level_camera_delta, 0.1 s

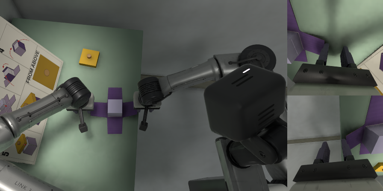R 96 916 287, 0 100 0, -100 0 -4, 36. L -141 931 279, 0 100 0, -100 0 -3, 36. Base. Camera 1740, 9 94 34, 100 -10 0

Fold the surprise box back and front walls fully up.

R495499500500500501500 L505498500500500499500 B500500500
